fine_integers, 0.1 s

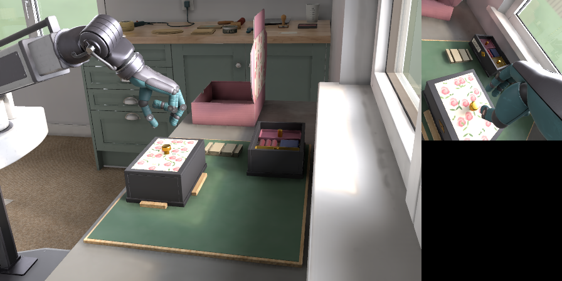R 634 -121 169, 1 -1 -100, 89 46 1, 27, tips 15 27 122, 24 69 123, 6 68 123, -8 29 71, -18 31 63. Base. Camera 939 -1020 502, -20 90 -38, 98 20 -4
63405,-12116,16948,16191,26747,-42,2655,1507,2682,12162,2401,6858,12260,606,6816,12279,-842,2948,7092,-1793,3051,6264,0,0,0

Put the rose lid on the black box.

63409,-12130,18823,16195,26777,-32,2697,1523,2703,12170,2393,6895,12260,571,6810,12279,-834,3039,7396,-1750,3147,6834,-1,4,0
